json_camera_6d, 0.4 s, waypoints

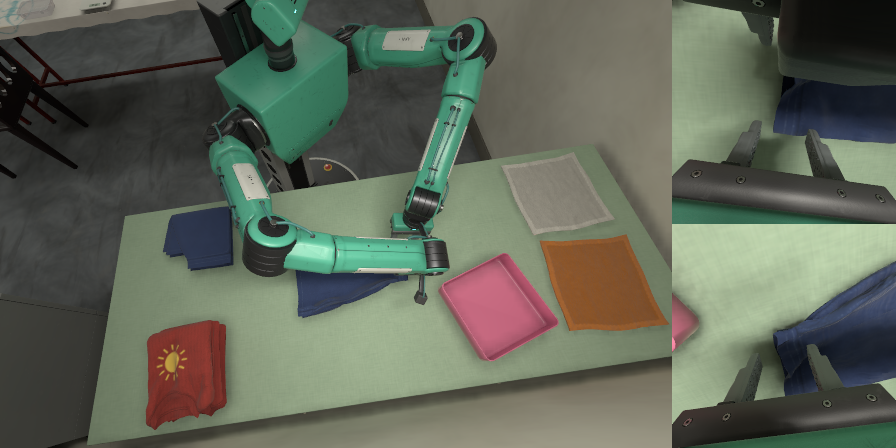R 212 140 895, -5 31 95, -100 2 -6, 55. L 210 47 938, -5 49 87, -100 -1 -5, 54. Base. Camera 947, -6 -40 -91
{"right": {"position": [0.212, 0.140, 0.895], "rotation": [0.034, 0.951, -0.307, -0.998, 0.016, -0.061], "gripper": 0.055}, "left": {"position": [0.210, 0.047, 0.938], "rotation": [0.013, 0.872, -0.490, -0.999, -0.012, -0.048], "gripper": 0.054}, "base": [0.000, 0.000, 0.000]}

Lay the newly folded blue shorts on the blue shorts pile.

{"right": {"position": [0.215, 0.154, 0.931], "rotation": [0.034, 0.951, -0.308, -0.998, 0.016, -0.062], "gripper": 0.055}, "left": {"position": [0.213, 0.062, 0.973], "rotation": [0.013, 0.870, -0.492, -0.999, -0.012, -0.048], "gripper": 0.054}, "base": [0.000, 0.000, 0.000]}
